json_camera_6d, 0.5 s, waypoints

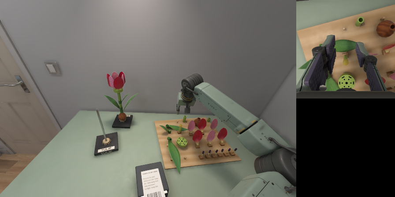R 211 74 687, 7 58 81, 99 7 -14, 37. Base. Head 14 31. Camera 591, 0 -85 -52
{"arm": {"position": [0.211, 0.074, 0.687], "rotation": [0.137, -0.812, 0.567, 0.988, 0.070, -0.138], "gripper": 0.037}, "base": [0.000, 0.000, 0.000], "head": [0.244, 0.549]}

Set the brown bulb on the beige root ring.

{"arm": {"position": [0.354, 0.093, 0.742], "rotation": [0.416, -0.825, 0.383, 0.876, 0.250, -0.413], "gripper": 0.037}, "base": [0.000, 0.000, 0.000], "head": [0.242, 0.549]}
